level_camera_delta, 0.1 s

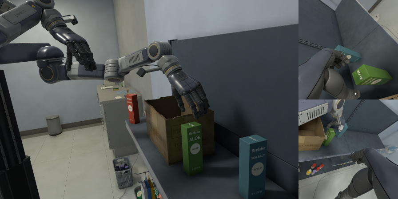R -240 46 718, 0 100 0, 87 0 -49, 96, tips 15 -12 123, 21 106 124, 4 106 125, -13 107 122, -28 104 102. L 115 220 669, 24 97 9, -38 1 93, 71, tips 15 -4 125, 21 -90 125, 4 -90 125, -13 -91 122, -28 -92 108. Camera 444, -2 24 97, 100 9 0

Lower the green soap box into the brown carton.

R499500500 L499516495501502500501t500500500i500499500m500500500r500500500l500499500
